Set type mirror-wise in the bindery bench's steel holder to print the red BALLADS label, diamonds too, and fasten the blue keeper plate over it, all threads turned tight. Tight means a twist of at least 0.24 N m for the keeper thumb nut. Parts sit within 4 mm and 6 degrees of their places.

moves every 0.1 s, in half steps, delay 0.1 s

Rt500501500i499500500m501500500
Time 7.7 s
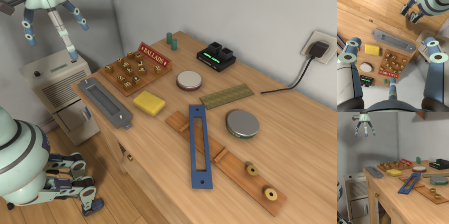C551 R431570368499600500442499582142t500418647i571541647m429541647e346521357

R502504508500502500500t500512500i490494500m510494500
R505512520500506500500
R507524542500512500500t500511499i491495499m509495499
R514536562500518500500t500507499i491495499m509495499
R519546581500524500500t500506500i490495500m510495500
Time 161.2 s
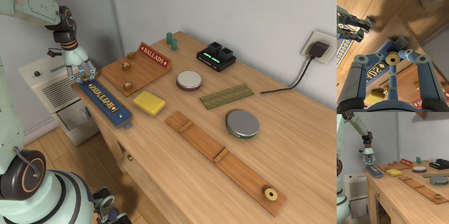C551 R410637407500600500562500579029t500477646i520510646m481510647e412530332

R502500500500610500500
R502500500500612500500
R502500500502610500500
R502500500502608500500
R502500500500608500500
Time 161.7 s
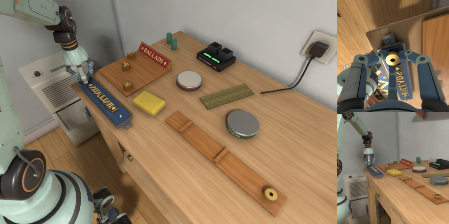C551 R410637407500600500599500487029t500477646i519511646m480510647e412529332

R502500500500610500500
R502500500500612500500
R502500500502604500500i492497496m511495495
R502500500502586500500
R500500500500562500500
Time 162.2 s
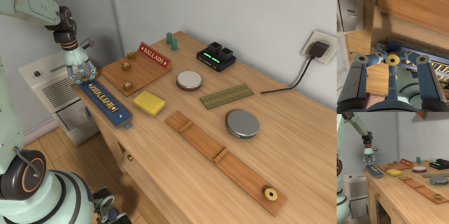C551 R410637407500600500542500409029t500478646i519512646m479510647e412529332

R500500500500534500500
hold
R502498500t500505498i494497498m508496497
hold
Rt500504499i496498499m506497498
Rt500501499i498499499m502499499
R502500500500492500500t500499500i501501500m499500500
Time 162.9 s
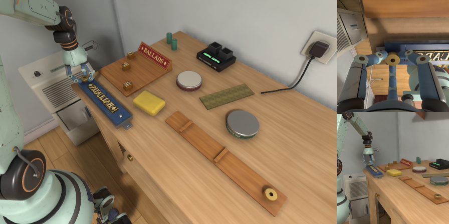C551 R410637407500600500522500402029t500478646i519512646m479511647e412529332

R502500500500462500500t500497500i503502500m498501500
R500500500500428500500t500495500i504502500m497502500
R500500500500406500500t500496500
R500500500500394500500m498503500
R500500500500392498500
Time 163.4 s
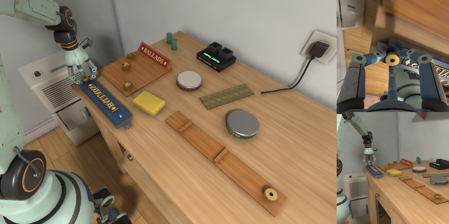C551 R410637407500600500564500423038t500473646i523514646m476512647e412529332

R500500500500392498500i501500500m499501499
R500500500500392500500m500501499
R500500500498392500500t500499500i501500500
R500500500498390500500
R500500500500390500500
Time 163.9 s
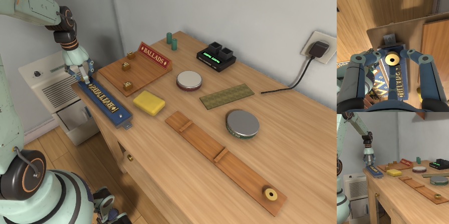C551 R410637407500600500599500516040t500472647i524514646m475514646e412529332

R500500500500392500500
R500500500500392500500
R500500500500390500500
R500500500500392498500
R500500500500390498500
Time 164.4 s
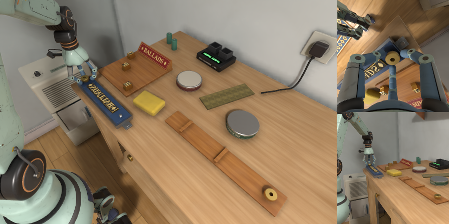C551 R410637407500600500537500593041t500471647i524514646m475514646e413529332

R500500500500390500500
R500500500500392500500
R500500500500392500500
R500500500498390498500
R500500500500390498500
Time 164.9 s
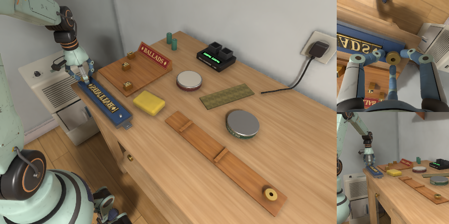C551 R410637407499600500439499579041t500471647i524514646m475514646e413529332

R500500500500392500500
R500500500500392500500
R500500500500392498500
R500500500500390498500
R500500500500390500500
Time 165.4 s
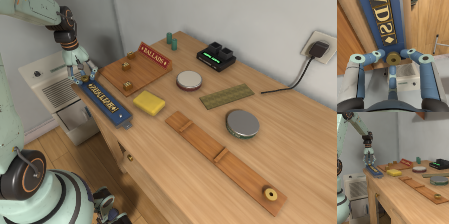C551 R410637407500600500401500488041t500471647i524514646m475514646e412529332

R500500500500390500500
R500500500500392498500
R500500500500394498500t500506500i495497500m505497500
R500500500500414500500t500502500i498499500m501499500
R500500500500438500500t500505499i494497498m506497498
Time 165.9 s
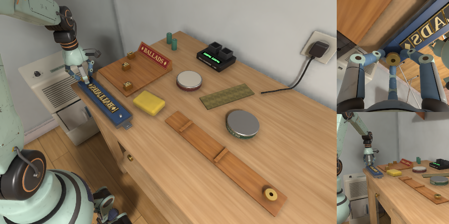C551 R410637407500600500460500408040t500472647i524514647m476514646e412529332

R500500500500468500500t500505500i496498500m504498500
hold
Rt500501501i502501501m499501501
Rt500502499i497498498m504498498
R500500500500506500500t500505497i492495496m508496496
